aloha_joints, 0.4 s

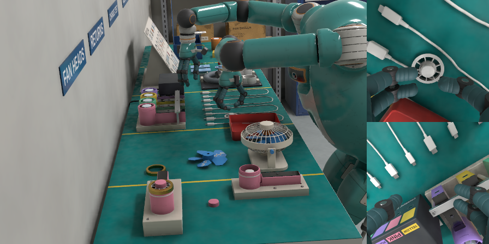R joints 88 76 -59 100 93 -92 -16, 508 -298 115, -1 0 -100, 50 87 0, 70, tips 0 -44 144, 12 43 145, -12 43 145. L joints 109 9 -80 85 -95 85 -52, 367 -161 34, 0 1 -100, -87 -50 -1, 24, tips 0 21 129, 12 -20 131, -12 -20 131. Torso joints 423. Base. Camera 540 1657 661, 0 -94 -34, -100 2 -6
[1.902, 0.166, -1.394, 1.478, -1.652, 1.479, -0.904, 0.19, 0.000, 0.021, 0.129, 0.012, -0.020, 0.131, -0.012, -0.020, 0.131, 1.535, 1.329, -1.027, 1.746, 1.617, -1.614, -0.272, 0.55, 0.000, -0.044, 0.144, 0.012, 0.043, 0.145, -0.012, 0.043, 0.145, 0.423, 0.000, 0.000, 0.000]

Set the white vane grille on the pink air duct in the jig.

[1.866, 0.145, -1.430, 1.454, -1.688, 1.443, -0.910, 0.19, 0.000, 0.021, 0.130, 0.012, -0.019, 0.131, -0.012, -0.019, 0.131, 1.535, 1.329, -1.027, 1.746, 1.617, -1.614, -0.272, 0.55, 0.000, -0.043, 0.144, 0.012, 0.043, 0.145, -0.012, 0.043, 0.145, 0.423, 0.000, 0.000, 0.000]
